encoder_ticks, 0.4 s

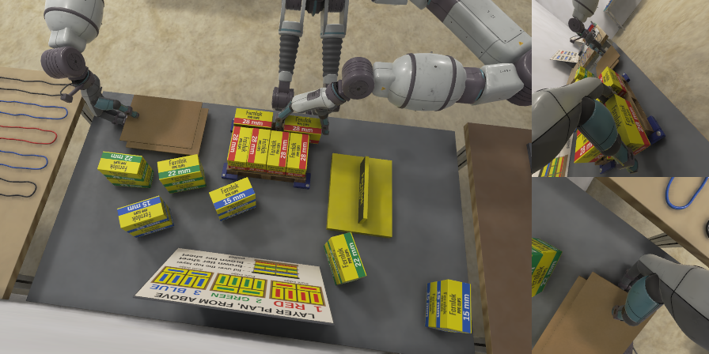R joints 124 102 -101 101 107 -79 88, 485 -616 44, 5 82 -57, -3 -56 -82, 26, tips 22 35 153, 30 81 154, 6 81 154. L joints 120 43 -93 135 69 -50 -1, 511 -47 85, 26 -3 -97, 6 100 -1, 119, tips 21 16 151, 30 -131 152, 6 -124 155. Torso joints 312. Camera 1075 -135 1037, -38 -2 -93, -6 100 1
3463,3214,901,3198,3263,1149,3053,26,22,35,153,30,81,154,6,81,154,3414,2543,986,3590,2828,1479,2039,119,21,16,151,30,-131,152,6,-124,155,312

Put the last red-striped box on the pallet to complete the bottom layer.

3463,3209,890,3164,3320,1146,3012,17,22,39,153,30,76,154,6,75,154,3412,2542,986,3588,2826,1479,2039,119,21,17,151,29,-131,152,6,-125,155,312
